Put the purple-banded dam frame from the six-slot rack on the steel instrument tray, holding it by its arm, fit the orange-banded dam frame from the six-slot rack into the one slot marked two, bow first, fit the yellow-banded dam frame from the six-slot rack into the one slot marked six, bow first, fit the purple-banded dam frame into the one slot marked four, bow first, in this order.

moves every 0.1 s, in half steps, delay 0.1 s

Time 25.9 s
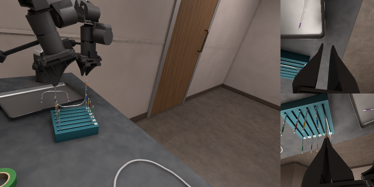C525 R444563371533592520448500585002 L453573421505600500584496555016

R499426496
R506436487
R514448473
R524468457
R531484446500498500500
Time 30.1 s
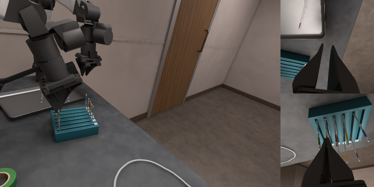C525 R454577353533592520447500585002 L453573421505600500584496555016

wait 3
R500500500500500500510
R500500500500500500509
hold
hold
R500498500
R502486501
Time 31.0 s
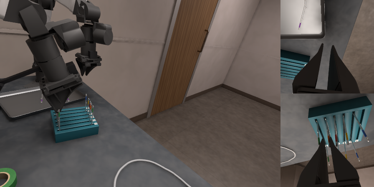C525 R454577353533592520447500585011 L453573421505600500584496555016

R502472501
R499466504
R495468505500500500505
R491478510
R487488519
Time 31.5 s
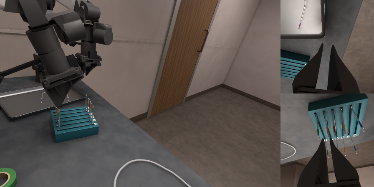C525 R454572354533592520447500585011 L453573421505600500584496555016

R484494529
R483498533
R485502527500502500500
R491504518
R495506511
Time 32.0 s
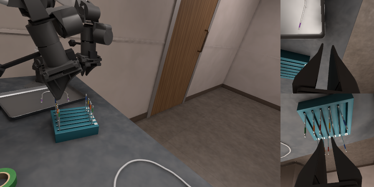C525 R451570360533592521447500585016 L453573421505600500584496555016

R497508505
hold
hold
hold
R502506501
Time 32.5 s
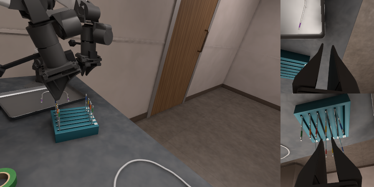C525 R450571361533592520447500585016 L453573421505600500584496555016

R502514501
R501518502
R501518502
R501516502
R501514504
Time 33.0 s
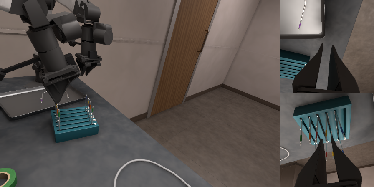C525 R450573361533592520447500585016 L453573421505600500584496555016

R501512504
hold
R499506502
hold
hold
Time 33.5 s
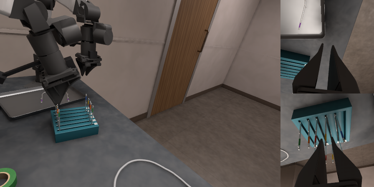C525 R450576362533592521447500585016 L453573421505600500584496555016

R502500501
R502500501500500500485
hold
hold
hold
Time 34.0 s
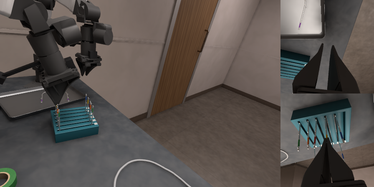C525 R449576362533592521447500585002 L453573421505600500584496555016

R502498501
R502484501
R502468499
R500452500
R498440501
R498426501
